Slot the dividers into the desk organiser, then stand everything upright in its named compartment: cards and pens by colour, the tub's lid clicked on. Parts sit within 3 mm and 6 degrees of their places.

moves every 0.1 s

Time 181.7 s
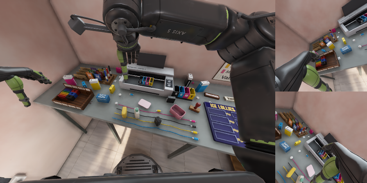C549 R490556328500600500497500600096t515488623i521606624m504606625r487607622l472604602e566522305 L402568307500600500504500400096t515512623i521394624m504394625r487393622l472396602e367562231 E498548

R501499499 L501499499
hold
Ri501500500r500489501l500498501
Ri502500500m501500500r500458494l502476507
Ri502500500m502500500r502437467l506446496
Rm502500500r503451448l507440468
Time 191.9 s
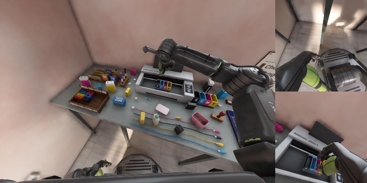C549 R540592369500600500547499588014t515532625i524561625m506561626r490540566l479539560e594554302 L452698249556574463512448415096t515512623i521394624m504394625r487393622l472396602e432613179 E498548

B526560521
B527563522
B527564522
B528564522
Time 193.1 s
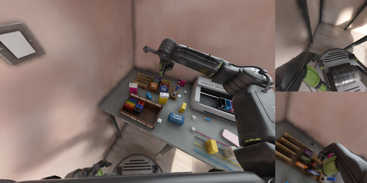C549 R541592368501600500547499588014t515532625i524561625m506561626r490540566l479539560e594554303 L453698248556574462511448415096t515512623i521394624m504394625r487393622l472396602e432613179 E498548

B506512504
hold
hold
hold
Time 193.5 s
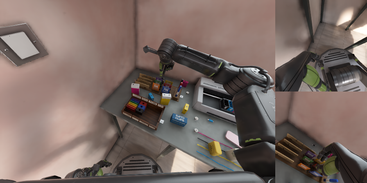C549 R541592369500600500547500588014t515532625i524561625m506561626r490540566l479539560e592554304 L452698248556574462512448415096t515512623i521394624m504394625r487393622l472396602e430613179 E498548

hold
hold
hold
hold
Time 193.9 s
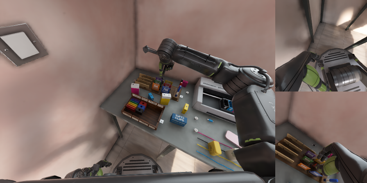C549 R540592369501600500547499588014t515532625i524561625m506561626r490540566l479539560e592554304 L452698248556574462512448415096t515512623i521394624m504394625r487393622l472396602e430613179 E498548

hold
R500496504
R500495510
R499501520
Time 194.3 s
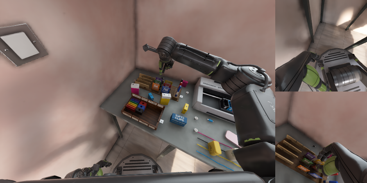C549 R540591372500600500547500588014t515532625i524561625m506561626r490540566l479539560e590554305 L452698249556574462512448415096t515512623i521394624m504394625r487393622l472396602e430613179 E498548

R498511530
R498520538
R498524541
R499527540500500501500
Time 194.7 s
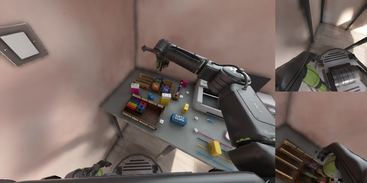C549 R540599388500600499547500588014t515532625i524561625m506561626r490540566l479539560e581557308 L452698248556574462512448415096t515512623i521394624m504394625r487393622l472396602e430613179 E498548

R499528536
R499532526
R499533516e482512503
R500528508
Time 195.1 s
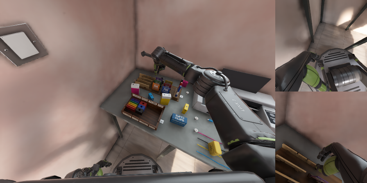C549 R540613398500600499547501588014t515532625i524561625m506561626r490540566l479539560e570562311 L452698248556574462512448415096t515512623i521394624m504394625r487393622l472396602e430613179 E498548

R500518503
R500510500
hold
hold
hold
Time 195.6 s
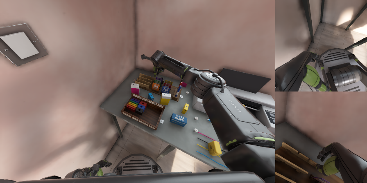C549 R539617398500600500547500588014t515532625i524561625m506561626r490540566l479539560e568564311 L452698248556574462512448415096t515512623i521394624m504394625r487393622l472396602e430613179 E498548

hold
hold
R501499499
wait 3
R498506502500501500500
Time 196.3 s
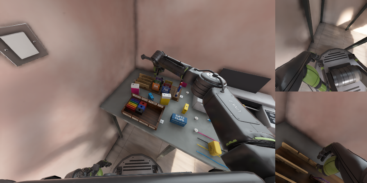C549 R539617398500600500547500588014t515532625i524561625m506561626r490540566l479539560e569565311 L452698248556574462512448415096t515512623i521394624m504394625r487393622l472396602e430613179 E498548

R496514504
R495519503
R497519502t500505500i500495500m500495500
R498515501501500500500
